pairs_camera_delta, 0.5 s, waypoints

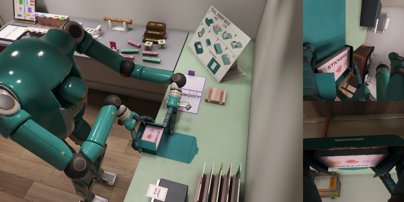R -23 162 1177, 61 65 44, 29 -71 64, 126, tips 0 -87 137, 12 87 138, -12 84 139. L 72 123 1122, -24 94 -24, -18 -29 -94, 126, tips 0 80 143, 12 -81 144, -12 -81 143. Base. Camera 989, -5 -68 -73

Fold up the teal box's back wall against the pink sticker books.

R: position x=-5 y=+1 z=-5 rotation rx=-0.1 ry=+0.0 rz=+0.0 thumb thumb_x=+0 thumb_y=+3 thumb_z=+2 index index_x=+0 index_y=-4 index_z=+3 middle middle_x=+0 middle_y=-4 middle_z=+2 | L: position x=+24 y=-28 z=+6 rotation rx=-6.0 ry=-5.1 rz=+3.3 thumb thumb_x=+0 thumb_y=+0 thumb_z=+0 index index_x=+0 index_y=+2 index_z=+0 middle middle_x=+0 middle_y=+3 middle_z=+1 | base forward=+0 left=+0 turn_left=+0.0
